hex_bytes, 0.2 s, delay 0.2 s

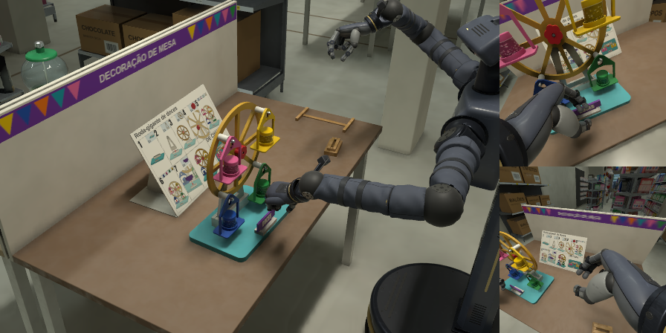R 292 631 1649, -37 79 -49, -89 -13 44, 20, tips 15 29 124, 24 64 126, 6 64 125, -10 40 66, -21 39 59. L 101 926 1227, 10 93 35, 85 10 -51, 20, tips 14 -29 124, 23 -64 125, 7 -65 125, -10 -40 66, -21 -39 60. Base. Camera 1049, 0 54 84, 100 0 0

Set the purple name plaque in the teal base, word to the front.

800800800800800800CB7800800800800800800800800800800800800800800800800800800800800800C8D800800800800800800800800800800800800800800800800800800
